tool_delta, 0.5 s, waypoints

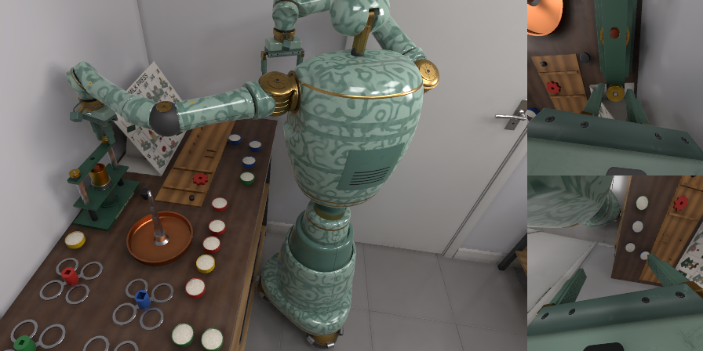R 82 518 1093, 1 100 0, -96 1 -27, 110. L -484 669 902, 2 100 1, -91 1 42, 37. Base. Camera 892, 3 67 74, 100 -4 0

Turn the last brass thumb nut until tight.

R500500500 L500501500498499380500 B500500500
